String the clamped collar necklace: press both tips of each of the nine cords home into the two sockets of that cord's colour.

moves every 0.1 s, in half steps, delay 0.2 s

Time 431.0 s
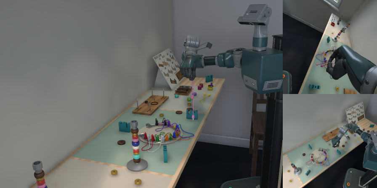C518 R563608621512599493447500415000t518540607i519550609m507546561r490544555l478543550e573603716

hold
R504500498l501500500
hold
R504500498
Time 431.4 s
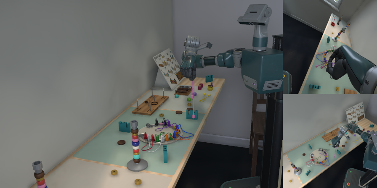C518 R563608621512599493447500415000t518540607i519550609m507546562r490544556l477542551e573603716

hold
hold
hold
hold
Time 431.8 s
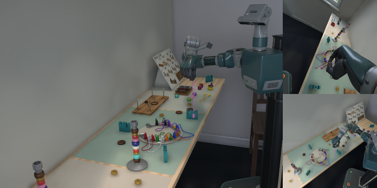C518 R564609621512599493447500415000t518540607i519550609m507546562r490544556l478542551e573603716

R503500499
hold
hold
hold
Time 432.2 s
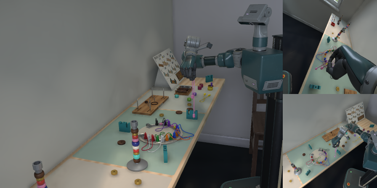C518 R564609621512599493447500415000t518540607i519550609m507546562r490544556l478542551e573603716

hold
hold
hold
hold
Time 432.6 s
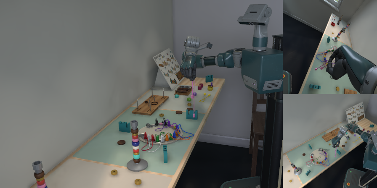C518 R564609621512599493447500415000t518540607i519550609m507546562r490544556l478542551e573603716

hold
hold
hold
hold
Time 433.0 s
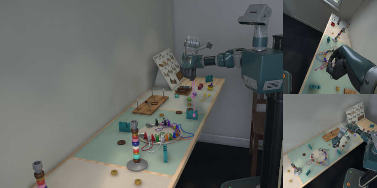C518 R564609621512599493447500415000t518540607i519550609m507546562r490544556l478542551e573603716

hold
hold
hold
R503510499501502503500
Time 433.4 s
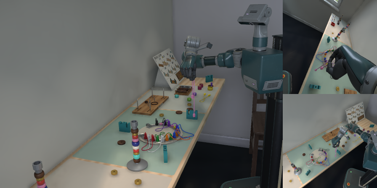C518 R564609621512599493447500415000t518540607i519550609m507546562r490544556l478542551e573603716

R500522500501504503500
R498540503502510504500
R494552506503514506500
R490564510507516508500
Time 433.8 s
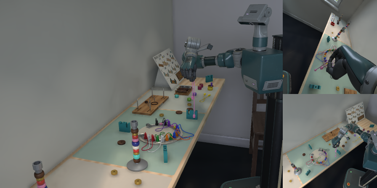C518 R563611621511599493446500416000t518540607i519550609m507546562r490544556l478542551e574604716

R483568513507518508500
R475564516507522508500
R467554518508522509500
R457540524508522509500
